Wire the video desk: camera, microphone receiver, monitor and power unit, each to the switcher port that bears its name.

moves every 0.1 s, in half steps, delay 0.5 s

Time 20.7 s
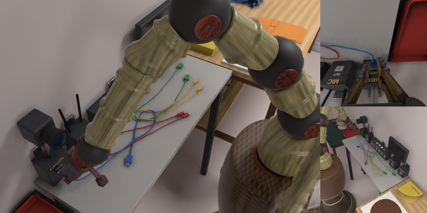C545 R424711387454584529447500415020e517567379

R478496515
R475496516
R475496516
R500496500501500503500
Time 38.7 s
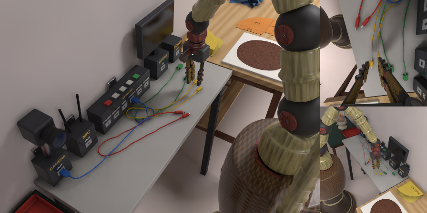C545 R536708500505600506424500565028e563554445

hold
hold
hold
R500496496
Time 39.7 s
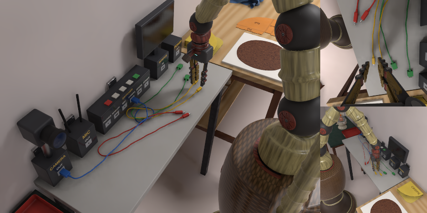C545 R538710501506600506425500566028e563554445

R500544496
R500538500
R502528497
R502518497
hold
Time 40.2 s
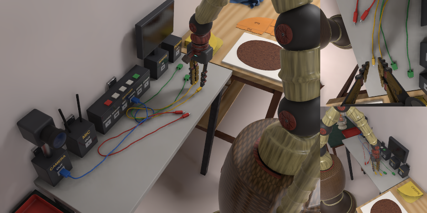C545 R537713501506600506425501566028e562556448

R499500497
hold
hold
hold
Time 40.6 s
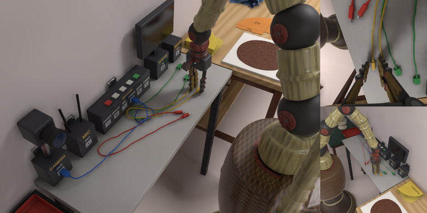C545 R537720501506600506425500566028e559560452

R501496498500498500472
hold
hold
R501498498
hold
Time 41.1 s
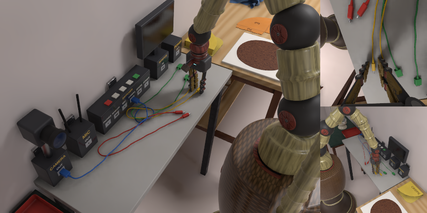C545 R537720501506600506425500566028e559560452

hold
hold
hold
hold
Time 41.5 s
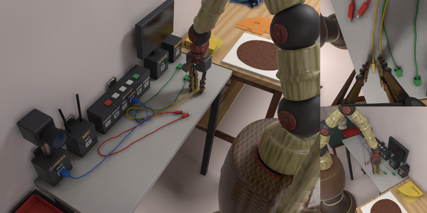C545 R537720501506600506424500565019e559560452

hold
hold
hold
R499468497
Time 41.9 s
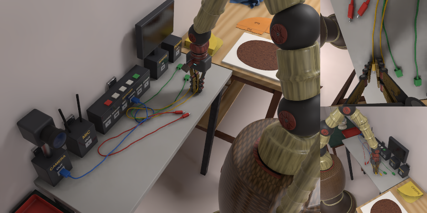C545 R537721501506600506424500565011e559560452

R493440492502494501500
R472422477502472501500
R449430455500450500500
R431442447498438499500
R425456446497434501500
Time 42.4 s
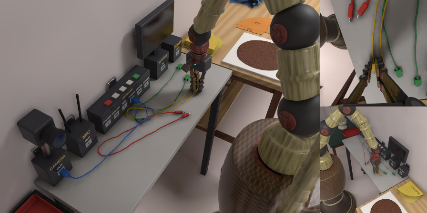C545 R537720501506600506424501565011e560559451

R428468445497432501500
R430474444499432502500
R429480443499432502500
R428484445499432502500
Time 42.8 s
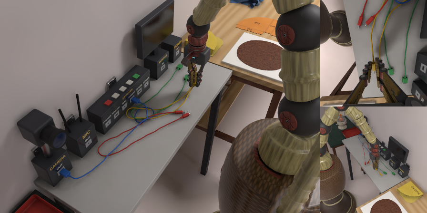C545 R530706495504600509411500546011e561551438

R428490445499430502500
R428494445499430502500
R426498444497432501500
R425506441497432501500
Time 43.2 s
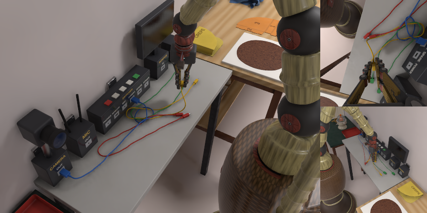C545 R515700484500600510400500501011e558549430

R422526439499436502500
R419548440499442502500
R424558455499454502500
R432552473499468502500
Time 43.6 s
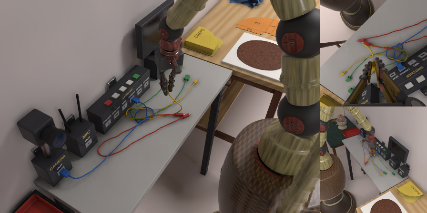C545 R500699473496600509411501454011e553549425

R447534495499484502500
R463518509499494502500
R482504511
hold
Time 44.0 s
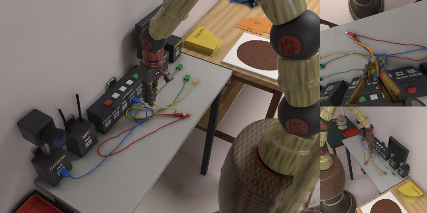C545 R484705461494600506438501421011e541554424

R502496501
hold
hold
hold
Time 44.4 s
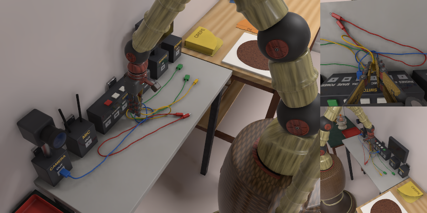C545 R474712460493600505447501415011e535559426

hold
R503498502
R505496503
R505496503
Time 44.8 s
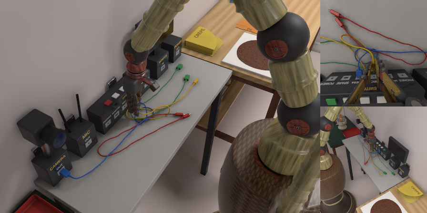C545 R473712461492600505447500415011e534559426

hold
hold
R502498501
hold
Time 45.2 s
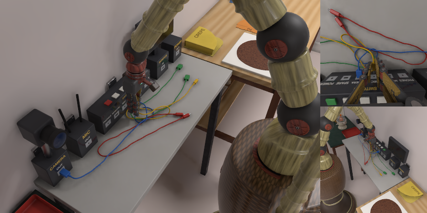C545 R473712461493600505447500415011e534560426

hold
hold
hold
hold
hold
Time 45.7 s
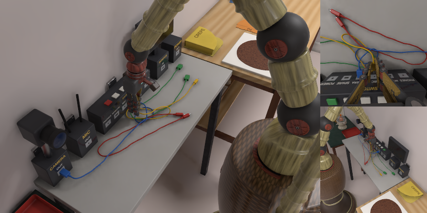C545 R473712461493600505447500415011e534560426

R499496502499498502500
R495498504499496502500
R493498508500496500500
R493498508500496500500
R493496505
R493498505
R493496505
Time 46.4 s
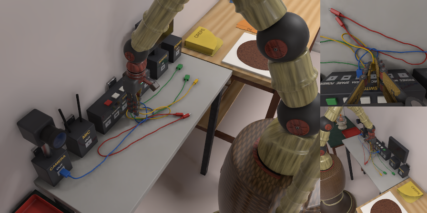C545 R473712461492600505448500415011e534560427

R493496508
R492496507
R491496508
R488496509
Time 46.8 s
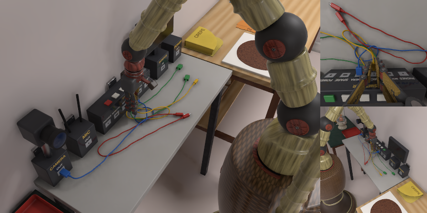C545 R471712463492600505450500414011e533561427

R487498511
R487498511
R484498512
R480498514
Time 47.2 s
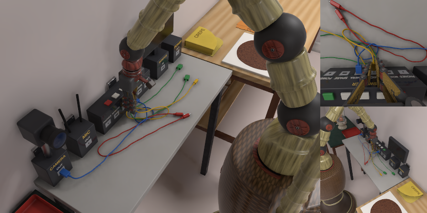C545 R469712464493600504450500414011e532562428

R479498516
R479496516
R477496517
R502498501502500504500
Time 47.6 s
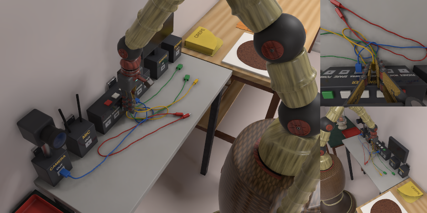C545 R468712464493600504450500414011e531563429

hold
hold
R501496503
hold
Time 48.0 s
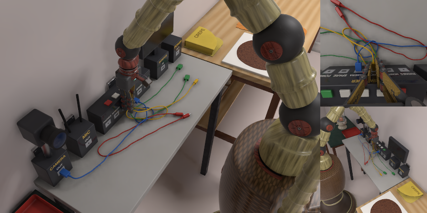C545 R467712465495600503449500414011e529564430

hold
R504496500502500504500
R505496498
hold
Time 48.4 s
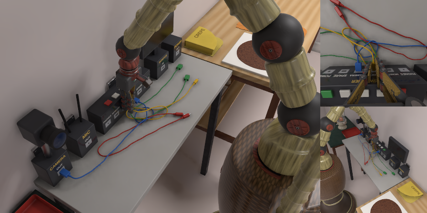C545 R467712465494600504449500414011e531563429

hold
hold
R507494499500500500517
hold
hold
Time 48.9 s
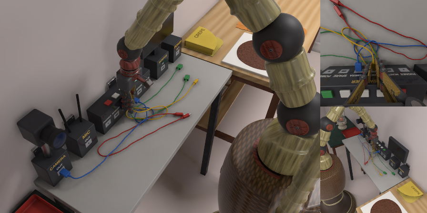C545 R467712465492600505449500414011e531562428

hold
hold
hold
hold
hold
